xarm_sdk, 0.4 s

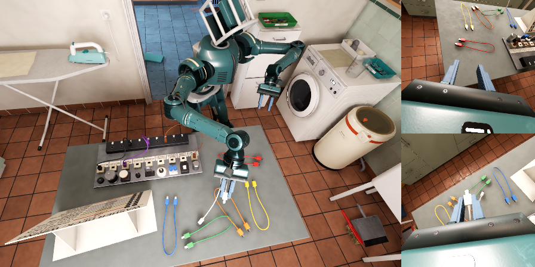R 588 -542 285, 35 -47 -81, -80 -60 1, 17. L 406 -5 205, 41 -65 -63, -82 -57 5, 42. Base. Camera 651 -783 968, -38 43 -82, 69 72 6
right.set_servo_cartesian([588.4, -541.9, 285.2, 179.5, -36.0, -52.6])
right.set_gripper_position(131)
left.set_servo_cartesian([406.0, -4.7, 204.9, 175.4, -50.6, -51.9])
left.set_gripper_position(324)
base.move(0.0, 0.0, 0.0)

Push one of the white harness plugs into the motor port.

right.set_servo_cartesian([579.8, -515.2, 388.8, 180.1, -34.7, -28.5])
right.set_gripper_position(0)
left.set_servo_cartesian([365.5, -67.1, 155.1, 179.5, -59.2, -77.8])
base.move(0.0, -0.1, 0.0)
